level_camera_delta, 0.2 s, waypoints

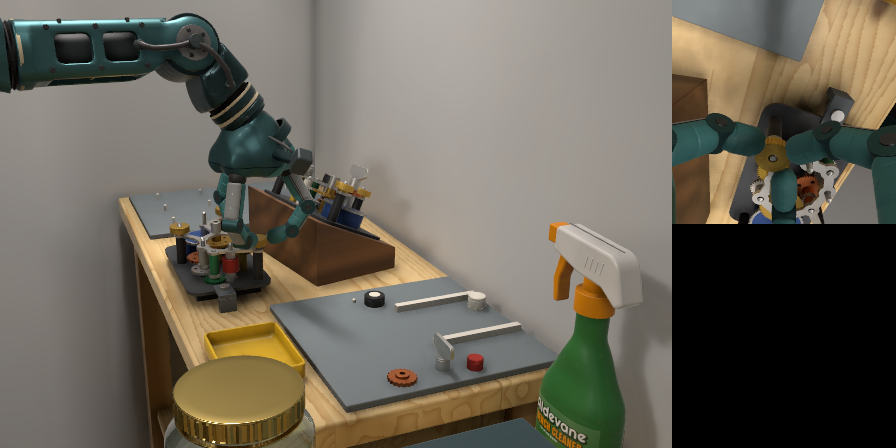R -95 314 840, 0 100 -1, -98 0 -20, 21, tips 0 -23 136, 9 5 135, -20 11 136. Base. Camera 379, 0 32 95, 100 -1 0

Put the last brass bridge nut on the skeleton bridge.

R500500500500500500505t500499500i502502500m497502500 B500500500
